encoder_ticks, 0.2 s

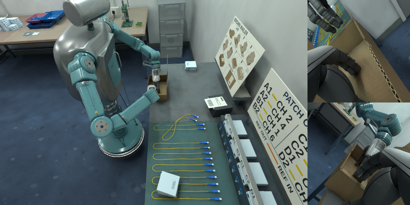R joints 35 54 -43 116 98 -57 -54, 377 -138 878, 1 28 -96, 3 96 28, 59, tips 15 12 125, 21 86 125, 5 85 125. L joints 46 29 -61 108 58 -64 -25, 403 23 817, 8 0 -100, -9 100 0, 72, tips 14 -5 125, 21 -91 125, 4 -94 125. Torso joints 293. Base. Camera 456 -878 1621, -7 68 -73, 100 2 -7
2443,2666,1560,3362,3161,1395,1433,59,15,12,125,21,86,125,5,85,125,2569,2379,1355,3276,2709,1316,1764,72,14,-5,125,21,-91,125,4,-94,125,293,0,0,2048

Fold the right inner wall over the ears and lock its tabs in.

2442,2663,1558,3350,3163,1393,1422,61,15,9,124,21,84,125,4,85,125,2561,2382,1352,3266,2709,1326,1754,79,15,0,125,21,-93,125,4,-94,125,292,0,0,2048
